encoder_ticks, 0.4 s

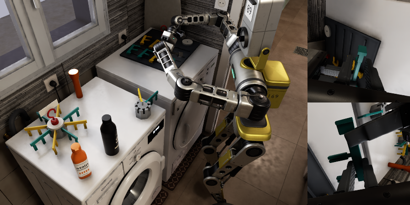R joints 114 79 -107 105 -56 59 -131, 463 -276 1090, 35 61 -71, 36 61 71, 16. L joints 94 -8 -85 61 121 -61 37, 420 -241 1090, -20 -68 -70, 35 62 -70, 24. Torso joints 430. Base. Camera 401 1005 1915, 6 -72 -69, -100 -9 0
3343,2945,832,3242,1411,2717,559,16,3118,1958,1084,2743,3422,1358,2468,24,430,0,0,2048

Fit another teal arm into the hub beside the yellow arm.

3343,2945,832,3242,1411,2717,559,0,3113,1954,1084,2739,3421,1360,2467,0,430,0,0,2048
